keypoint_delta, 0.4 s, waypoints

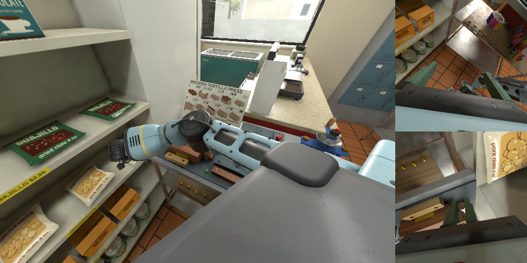R -244 526 442, 17 76 62, -87 -18 46, 16. L -250 643 -87, 21 67 71, 97 -20 -10, 110. Base. Head -34 41. Camera 1421, 0 66 75, 100 0 0

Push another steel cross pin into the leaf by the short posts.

R517503505487497507515502492 B500500500 E500500
